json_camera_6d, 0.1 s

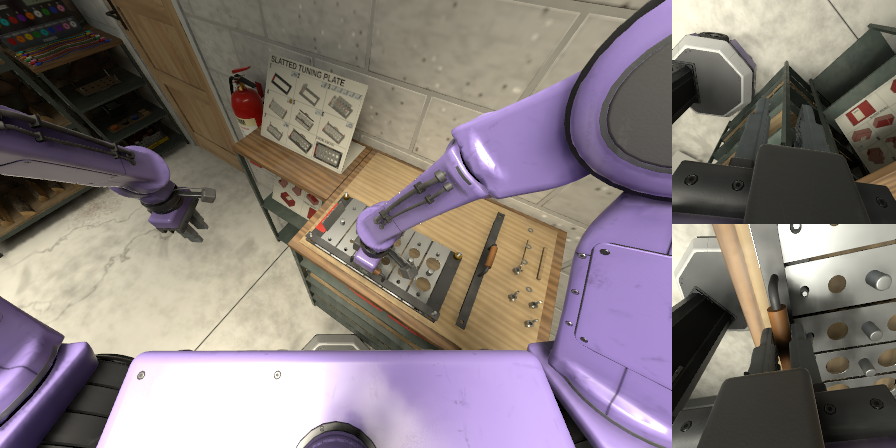R 85 111 590, 0 53 85, 57 -70 43, 16. L -355 20 576, 0 54 84, 4 -84 53, 28. Base. Head 0 58. Camera 630, 0 -53 -85
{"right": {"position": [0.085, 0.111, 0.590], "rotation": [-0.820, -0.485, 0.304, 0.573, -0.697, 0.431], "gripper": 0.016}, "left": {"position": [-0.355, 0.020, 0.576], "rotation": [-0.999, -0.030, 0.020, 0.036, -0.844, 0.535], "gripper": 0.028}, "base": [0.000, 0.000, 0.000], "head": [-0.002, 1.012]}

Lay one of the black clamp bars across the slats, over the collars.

{"right": {"position": [0.085, 0.111, 0.590], "rotation": [-0.820, -0.485, 0.304, 0.573, -0.698, 0.429], "gripper": 0.030}, "left": {"position": [-0.354, 0.020, 0.576], "rotation": [-0.999, -0.030, 0.020, 0.036, -0.845, 0.534], "gripper": 0.028}, "base": [0.000, 0.000, 0.000], "head": [-0.003, 1.011]}
